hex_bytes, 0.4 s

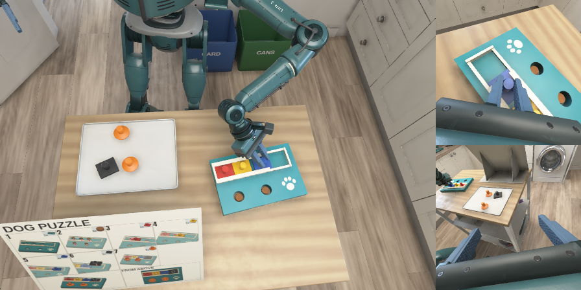R -582 633 595, 47 51 -72, -84 0 -55, 110. L 197 818 311, 56 73 -40, -57 -1 -82, 20. Base. Camera 876, 6 91 40, 100 -7 0

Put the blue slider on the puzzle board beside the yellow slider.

8008008008008008000007D08467D4800800800FFC800800800
